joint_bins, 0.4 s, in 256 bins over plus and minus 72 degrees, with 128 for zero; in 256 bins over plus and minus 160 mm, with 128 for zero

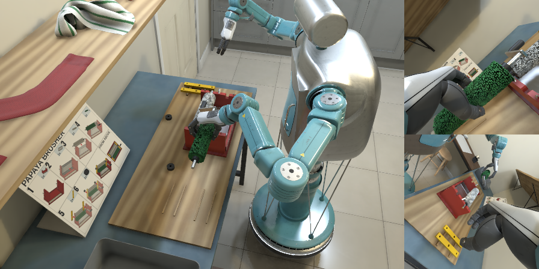R joints 33 60 4 118 95 -93 -50, 425 -327 242, 30 -6 -95, 18 98 0, 35, tips 15 22 125, 21 72 125, 4 72 125. L joints 89 67 -76 138 50 -74 65, 459 215 222, 17 -3 -98, -97 17 -18, 49, tips 15 -14 124, 21 -78 125, 4 -79 125. Torso joints 300. Base. Camera 366 1063 1086, 8 -70 -71, -100 -10 -2

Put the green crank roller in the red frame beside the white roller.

129 128 128 128 128 128 128 93 128 128 128 128 128 128 128 128 128 133 91 124 125 123 102 150 92 128 128 128 128 128 128 128 128 128 127 128 128 128
